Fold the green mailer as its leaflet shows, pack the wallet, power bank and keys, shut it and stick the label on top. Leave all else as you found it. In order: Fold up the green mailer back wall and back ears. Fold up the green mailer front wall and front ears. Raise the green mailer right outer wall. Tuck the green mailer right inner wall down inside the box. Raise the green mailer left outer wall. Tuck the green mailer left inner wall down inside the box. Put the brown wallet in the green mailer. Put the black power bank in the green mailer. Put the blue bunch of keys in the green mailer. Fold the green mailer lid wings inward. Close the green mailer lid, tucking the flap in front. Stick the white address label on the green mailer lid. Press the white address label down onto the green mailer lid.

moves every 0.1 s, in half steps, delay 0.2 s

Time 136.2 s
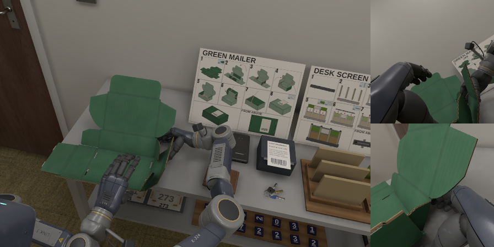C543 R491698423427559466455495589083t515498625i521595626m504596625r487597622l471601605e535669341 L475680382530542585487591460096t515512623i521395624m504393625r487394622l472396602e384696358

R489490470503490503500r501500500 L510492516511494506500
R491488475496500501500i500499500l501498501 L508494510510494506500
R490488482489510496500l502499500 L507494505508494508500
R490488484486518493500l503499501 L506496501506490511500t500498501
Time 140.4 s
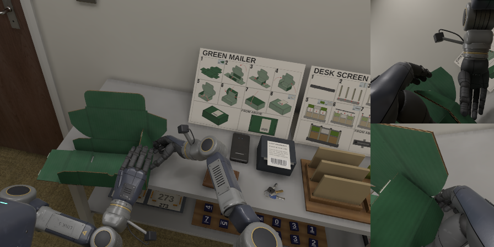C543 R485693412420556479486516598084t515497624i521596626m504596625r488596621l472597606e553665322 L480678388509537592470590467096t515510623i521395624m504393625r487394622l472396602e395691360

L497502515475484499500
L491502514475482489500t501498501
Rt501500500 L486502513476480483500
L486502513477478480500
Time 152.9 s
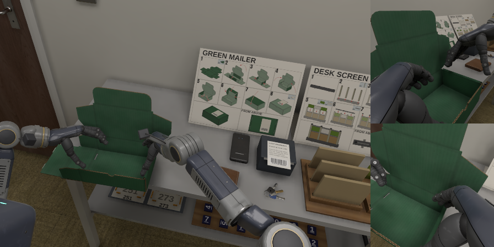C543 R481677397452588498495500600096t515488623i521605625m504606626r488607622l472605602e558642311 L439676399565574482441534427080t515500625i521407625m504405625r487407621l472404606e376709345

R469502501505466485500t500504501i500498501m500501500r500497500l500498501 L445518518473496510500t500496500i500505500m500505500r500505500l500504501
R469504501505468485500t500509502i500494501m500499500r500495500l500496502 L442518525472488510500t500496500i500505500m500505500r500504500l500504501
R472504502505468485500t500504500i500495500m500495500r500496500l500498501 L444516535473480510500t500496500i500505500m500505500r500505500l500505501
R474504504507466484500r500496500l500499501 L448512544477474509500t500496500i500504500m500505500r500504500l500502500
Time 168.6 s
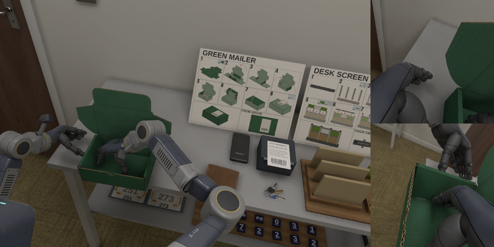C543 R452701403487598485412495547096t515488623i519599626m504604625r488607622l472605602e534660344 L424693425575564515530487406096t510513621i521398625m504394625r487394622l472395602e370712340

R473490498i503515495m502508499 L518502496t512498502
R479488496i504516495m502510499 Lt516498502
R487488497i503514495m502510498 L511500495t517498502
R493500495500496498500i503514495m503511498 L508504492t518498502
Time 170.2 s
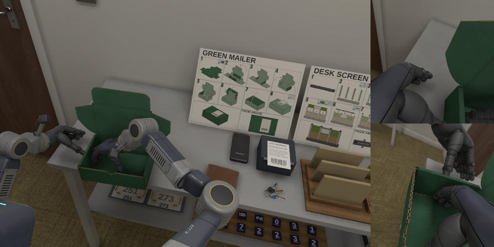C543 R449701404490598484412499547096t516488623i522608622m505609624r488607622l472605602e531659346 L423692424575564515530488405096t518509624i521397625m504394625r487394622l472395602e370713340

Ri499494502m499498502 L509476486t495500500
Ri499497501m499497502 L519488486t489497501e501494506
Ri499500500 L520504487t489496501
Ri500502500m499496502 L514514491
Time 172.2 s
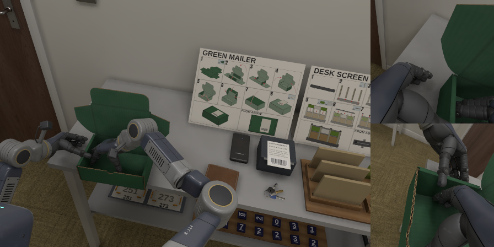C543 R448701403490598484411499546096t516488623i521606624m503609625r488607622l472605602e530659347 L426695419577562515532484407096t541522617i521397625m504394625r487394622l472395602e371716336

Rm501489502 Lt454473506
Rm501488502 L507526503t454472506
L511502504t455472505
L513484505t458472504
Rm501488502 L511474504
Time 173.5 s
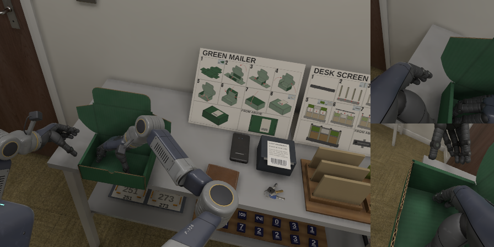C543 R455701409490598484411498545096t515488623i521606624m509607625r488607622l472605602e530660347 L418682414575564517532488406084t497494624i521396625m504394625r487394622l472395602e366711340

R566516547m493488502 L466478495517516504500t510508499m500502500r500502500
R567516545m495490502 L482478504519518502500t505502500i500502501m500503500r500503500l500502501
R559494528m494491502e486474511 L493478508519518502500
R552462505m494492502 L496478509519518502500t501498500i500503500m500502500r500501500l500499499
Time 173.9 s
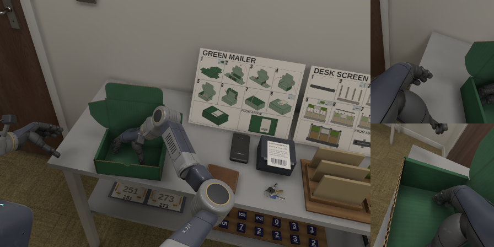C543 R466701418490598484411498545096t515488623i521606624m507603625r488607622l472605602e528660348 L409678412575564517524497403096t513508624i521397625m504396625r487396622l472398603e363712338

R537424490m496495501 L495476507519518502500t500498500m500502500r500502500l500501501
R523398485m501507499 L493474504519518502500t500497500i500501500m500502500r500501500l500498499
R524400478502506498500m501510498 L493476504519518502500i500501500m500503500r500503500l500504502
R531416473501516496500m502510498e533454474 L493478506521518502500t500498500i500503500r500501500l500501500
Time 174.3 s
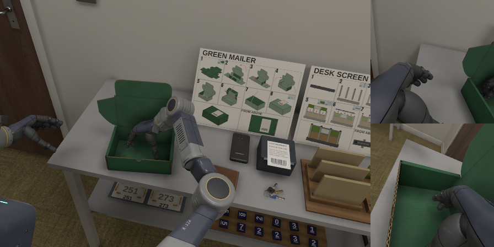C543 R476693421492598482411501546096t515488623i521606624m501595627r487607622l472605602e528654348 L408674414576563515510511401093t515507624i521400625m504398625r488398622l472398603e361711339

R538448469501528496500m502506499e552466456 L493478508521518504500t500496501i500503500r500503500l500503501
R539480465501534496500e558484448 L495478505519518504500t500498500m500502500r500501500l500501500
R539502463501536496500m501501500e557494444 L495478505519518502500t500496500i500501500r500503500
R537504465503536495500e551492444 L493476508519518502500t500500499r500500499l499499500
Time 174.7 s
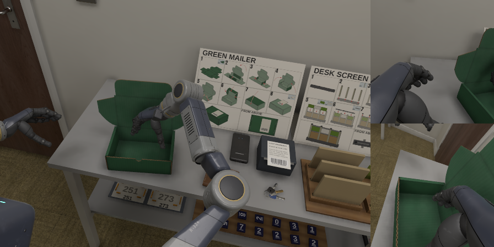C543 R483676416493598484417503556096t515488623i521606624m503606625r488607622l472605602e536644342 L406669415577562514496526403087t515504624i521403625m504401625r488400622l473403606e360709340

R537504465503536495500e545488443 L493476508519518502500t500496500i500503500m500502500r500504500
R537504463503538495500e541488442 L493478506519518502500t500488501i500507501m500505500r500504500l499499500
R537506463503538495500e535496445 L493478506519518502500t500498500i500503500m500504500
R537506463503536495500e530504450 L495476505519518502500t500493500i500503500r500504500l500502501
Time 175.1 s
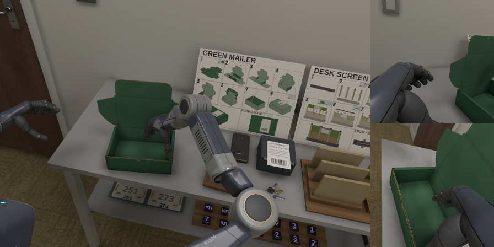C543 R492676408493599489438505579096t515488623i521606624m504606625r488607622l472605602e550641326 L405663417577562511481541411081t515500624i521405625m504403625r488403621l472405607e358705343

R537504465503536495500e526502451 L495476507519518502500t500504499i500500499m500502500r500502500
R537504465503536495500e523510456 L493476508521516502500t500501500
R537504463503536495500e519506457 L493478506521516502500i500501500m500503500r500502500l500501501
R537504463501538496500 L493478506519518502500t500499500i500503500
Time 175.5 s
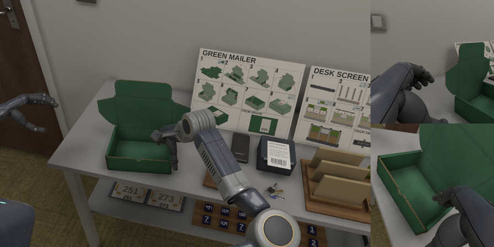C543 R500678401494600493460504591096t515488623i521606624m504606625r488607622l472605602e555641317 L404659419578562510469551419071t515494624i521409625m504407625r488408622l472406608e357702346

R537506463501538496500e514500460 L493478506519518502500t500496500m500501500r500503500l500502501
R535504466503536495500e511508467 L493476506519518502500t500499500i500501500m500501500r500501500l500503501
R535504466503536495500e509502467 L493476508519518502500t500494500i500504500m500502500r500503500
R537504465503536495500e505486466 L493476508519518504500t500499500i500502500m500501500r500501500
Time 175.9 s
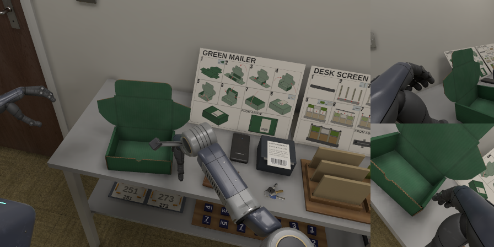C543 R508679394495600496487503599096t515488623i521606624m504606625r488607622l472605602e559642307 L402654420578562509459561433070t515495624i521411625m504410625r488410622l472408608e356697350

R535504466501536496500e503482469 L493476506519518504500t500497500i500502500m500501500r500503500l500501500
R534504466501534496500 L495478505519518502500t500488499i500507500m500504500l500501500
R522504477501524496500 L497484503513512501500t499500500i500501500
R508502490 L498492500t500503500
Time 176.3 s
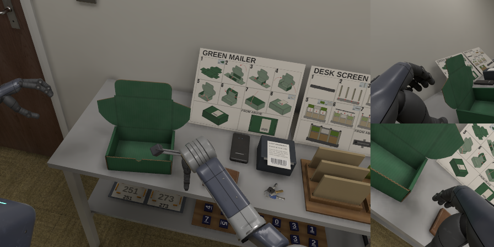C543 R517680386498600500518501598096t515488623i521606624m504606625r488607622l472605602e561640297 L400648422577563507448570451064t515491624i521414625m504411625r488412622l472411609e356689356

hold
R500498498
R500498498 Lt500501500
hold
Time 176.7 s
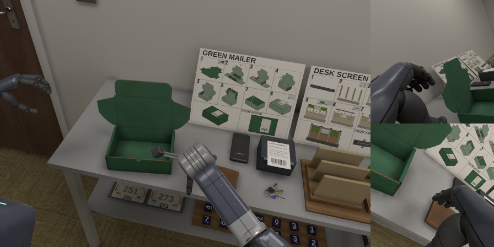C543 R519680384500600500525500597096t515488623i521606624m504606625r488607622l472605602e561639296 L400647423577563506446571455062t515492624i521415625m504415625r488413622l472412609e356687357

hold
L501500494
hold
hold
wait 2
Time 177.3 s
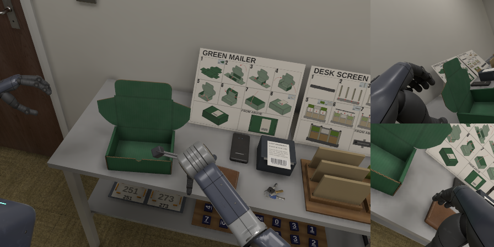C543 R519680384500600500525500597096t515488623i521606624m504606625r488607622l472605602e561639296 L400647422577563506446571455062t515492624i521415625m504415625r488413622l472412609e356688357

Re503526512
Re504546518
Re502544518
hold
hold
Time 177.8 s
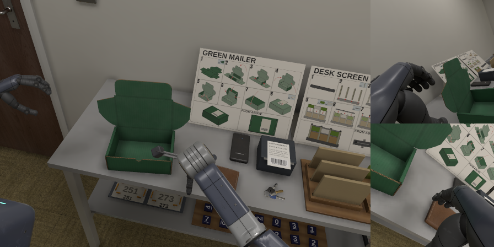C543 R519680384500600500525500597096t515488623i521606624m504606625r488607622l472605602e562644298 L400647422577563506446571455062t515492624i521415625m504415625r488413622l472412609e356688357

hold
B501497501
B506488504
B513474508
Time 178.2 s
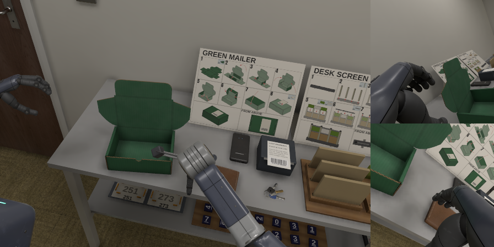C543 R519680384500600500525500597096t515488623i521606624m504606625r488607622l472605602e562646299 L400647422577563506446571455062t515492624i521415625m504415625r488413622l472412609e356688357

B520461512
B524453515
B525450516
B524452515
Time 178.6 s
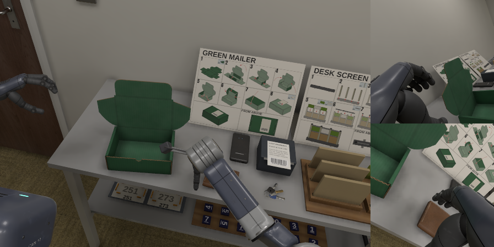C543 R526680390501600500523500597096t515488623i521606624m504606625r488607622l472605602e572646306 L407647425577563508447571454062t515492624i521415625m504415625r488413622l472412609e364688359

B521459513
B515471509
B508484505
hold
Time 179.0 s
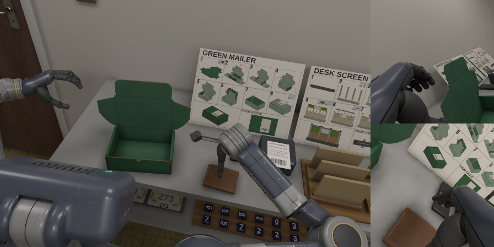C543 R545681404500600500518500598096t515488623i521606624m504606625r488607622l472605602e594646322 L424647433576564512449571452062t515492624i521415625m504415625r488413622l472412609e385688365

hold
hold
hold
hold
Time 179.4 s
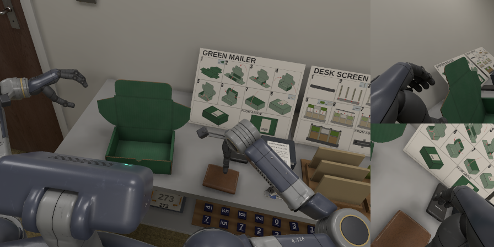C543 R546680405500600500517500598096t515488623i521606624m504606625r488607622l472605602e596646323 L425647433577563512449571451062t515492624i521415625m504415625r488413622l472412609e385688365

hold
hold
hold
R492528487500508500500
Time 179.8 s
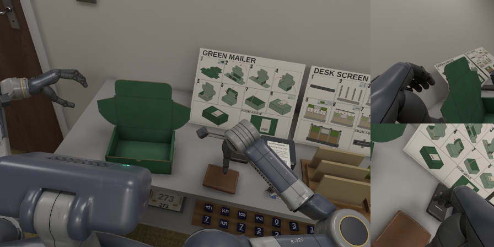C543 R546680405500600500518500598096t515488623i521606624m504606625r488607622l472605602e595646323 L425647434576563512449571451062t515492624i521415625m504415625r488413622l472412609e385688365

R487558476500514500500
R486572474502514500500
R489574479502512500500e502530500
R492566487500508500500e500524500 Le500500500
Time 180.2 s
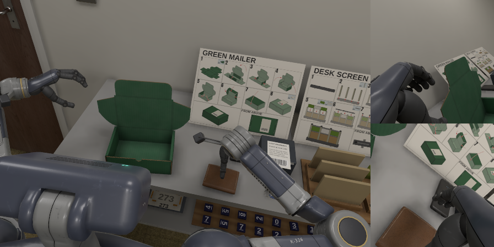C543 R545687402500600500523500597096t515488623i521606624m504607625r488607622l472605602e596649323 L425647434577563512449571451062t515492624i521415625m504415625r488413622l472412609e385688365

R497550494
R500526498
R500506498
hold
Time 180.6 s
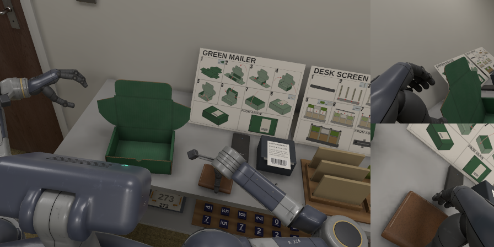C543 R543701400500600500529500596096t515488623i521606624m504607625r488607622l472605602e596655322 L425647434577563512449571451062t515492624i521415625m504415625r488413622l472412609e385688365

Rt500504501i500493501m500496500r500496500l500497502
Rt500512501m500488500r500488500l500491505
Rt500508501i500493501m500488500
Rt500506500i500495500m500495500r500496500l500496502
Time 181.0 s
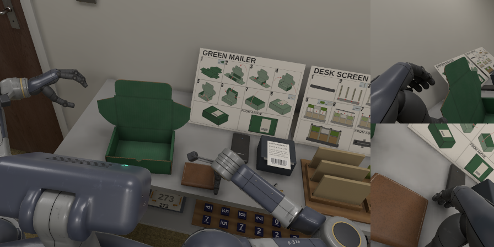C543 R543702400500600500528500596096t515489623i521604625m504606625r488606622l472604602e596656322 L425647434577563512449571451062t515492624i521415625m504415625r488413622l472412609e385688365

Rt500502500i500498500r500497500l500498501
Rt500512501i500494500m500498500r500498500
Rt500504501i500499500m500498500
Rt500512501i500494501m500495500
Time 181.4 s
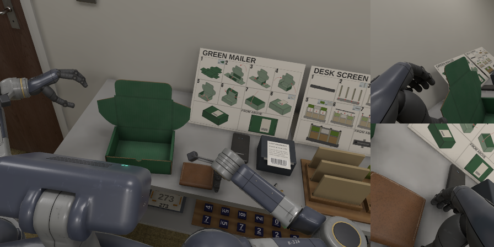C543 R543702400500600500528500596082t515499624i521595625m504596625r488596622l472596607e596656322 L425647434577563512449571451062t515492624i521415625m504415625r488413622l472412609e385688365

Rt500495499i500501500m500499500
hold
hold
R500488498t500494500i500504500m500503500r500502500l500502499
